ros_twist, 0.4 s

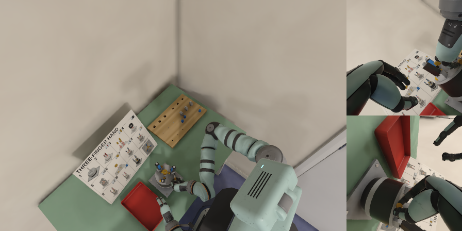R 389 -44 905, 63 -47 -62, 60 80 0, 1, tips 13 29 104, 13 49 106, 5 38 53. L 379 95 954, 62 -32 -72, -64 32 -70, 24, tips 13 -21 104, 18 -58 105, 4 -58 105. Base. Camera 196 250 2086, 30 -44 -85, -84 -54 -1

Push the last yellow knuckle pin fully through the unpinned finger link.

right_twist: {linear: {x: 0.006, y: -0.001, z: 0.002}, angular: {x: 0.04, y: 0.07, z: 0.04}}
right_gripper: {position: 0.000}
right_thumb: {thumb_x: 0.000, thumb_y: 0.000, thumb_z: 0.000}
right_index: {index_x: 0.000, index_y: 0.000, index_z: 0.000}
right_middle: {middle_x: 0.000, middle_y: 0.000, middle_z: 0.000}
left_twist: {linear: {x: 0.000, y: 0.000, z: 0.000}, angular: {x: 0.00, y: 0.00, z: 0.00}}
left_gripper: {position: 0.024}
left_thumb: {thumb_x: 0.000, thumb_y: 0.000, thumb_z: 0.000}
left_index: {index_x: 0.000, index_y: 0.000, index_z: 0.000}
left_middle: {middle_x: 0.000, middle_y: 0.000, middle_z: 0.000}
cmd_vel: {linear: {x: 0.000, y: 0.000}, angular: {z: 0.000}}
